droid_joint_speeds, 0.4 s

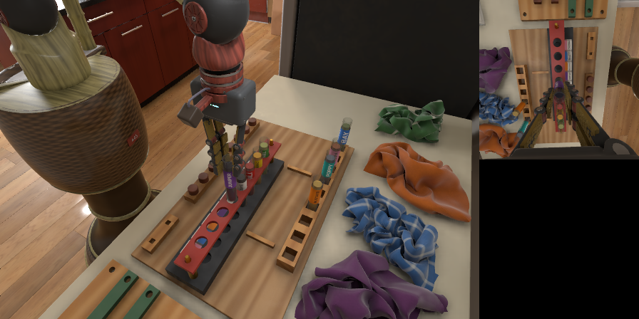R joints 18 20 27 85 0 48 -97, 607 -191 206, -1 0 -100, -98 20 1, 22. Torso joints 252. Camera 759 -543 595, -25 67 -70, 95 31 -4

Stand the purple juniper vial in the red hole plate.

[0.00, 0.14, 0.09, -0.03, 0.00, -0.20, 0.00, 0.91, 0.000]
